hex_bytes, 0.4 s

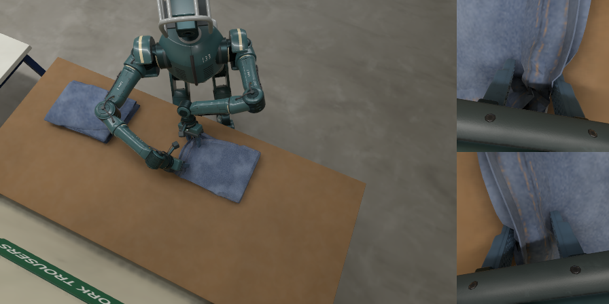R -217 1159 330, 37 91 19, 87 -28 -41, 43. L -164 1156 434, 10 90 -44, -87 29 40, 43. Base. Camera 1181, 0 95 32, 100 0 0

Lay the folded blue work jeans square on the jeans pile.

7F582280D77A7F47CCB057F77D981687C7F782FB17800800800
